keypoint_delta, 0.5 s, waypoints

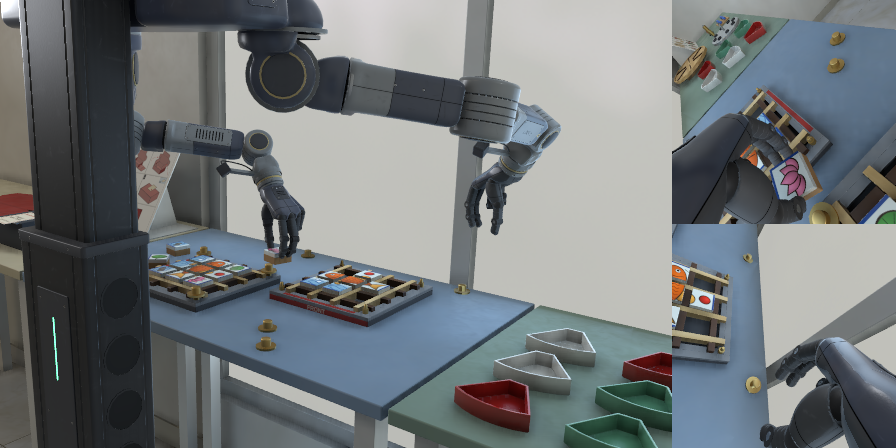R 314 317 1382, 0 100 0, -40 0 91, 50, tips 15 14 125, 24 78 125, 7 79 126, -10 40 66, -21 39 60. L -116 401 1457, 0 100 -1, -60 1 80, 41, tips 15 -18 124, 23 -74 125, 6 -74 126, -10 -43 56, -22 -42 51. Base. Camera 491, 1 23 97, 100 -2 0

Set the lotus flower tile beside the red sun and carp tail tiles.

R500500501502500494498500502t499500500i500501500m500500500r500500500l500500500 L630500477523502490517498522t500490499i500504499m500505498r500500500l500500500 B500500500
